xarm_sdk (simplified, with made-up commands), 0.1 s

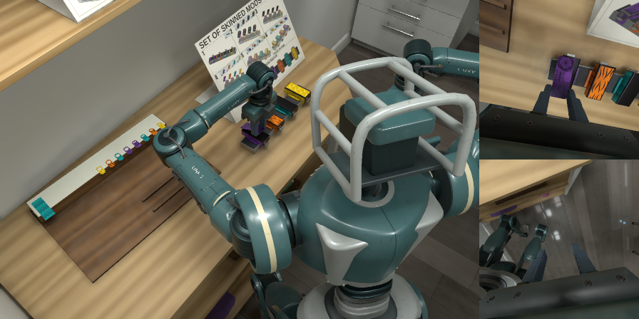R 302 -262 1004, 0 0 -100, 49 -87 1, 50. L 465 75 901, 0 2 -100, 56 -83 -1, 31. Base. Camera -337 350 1876, 58 -15 -80, -29 -96 -3
right.set_servo_cartesian([302.5, -262.1, 1004.3, 179.7, 0.0, 29.2])
right.set_gripper_position(384)
left.set_servo_cartesian([464.8, 74.7, 901.2, -179.2, -0.3, 34.4])
left.set_gripper_position(237)
base.move(0.0, 0.0, 0.0)

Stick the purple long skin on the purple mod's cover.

right.set_servo_cartesian([302.4, -261.6, 1004.2, 179.7, 0.0, 29.2])
left.set_servo_cartesian([466.2, 62.7, 893.2, -179.5, -0.4, 34.5])
left.set_gripper_position(216)
